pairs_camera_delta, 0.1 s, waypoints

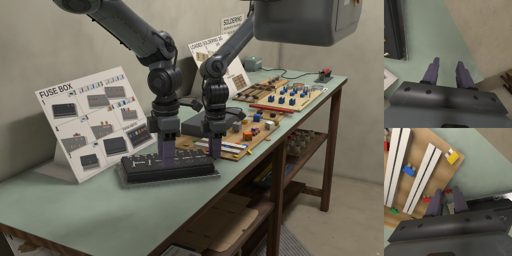R 76 84 1683, -1 95 32, 24 31 -92, 27. L -66 79 1295, -1 95 32, 30 31 -90, 41. Base. Camera 649, 1 -95 -33

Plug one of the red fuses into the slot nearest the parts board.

R: position x=+0 y=-1 z=-1 rotation rx=+0.5 ry=+0.5 rz=+0.2 grip=-13 | L: position x=+0 y=+0 z=+0 rotation rx=+0.1 ry=+0.6 rz=+0.2
